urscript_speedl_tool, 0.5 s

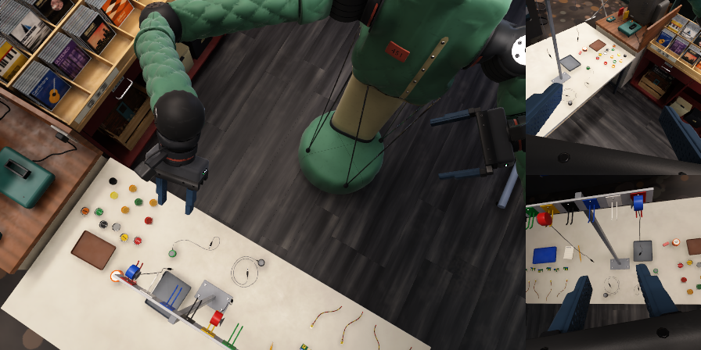R -181 736 137, -18 78 -59, -94 5 34, 51. L 378 716 250, -84 53 -2, -3 -1 100, 110. Camera 2290, 0 97 26, 100 0 0

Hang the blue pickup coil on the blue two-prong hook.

speedl(in_tool([0.109, 0.081, 0.172, -0.22, -0.11, 0.19]), a=5) # right
rq_move(157) # right
speedl(in_tool([0.000, -0.001, 0.000, 0.00, 0.00, 0.00]), a=5) # left
rq_move(0) # left
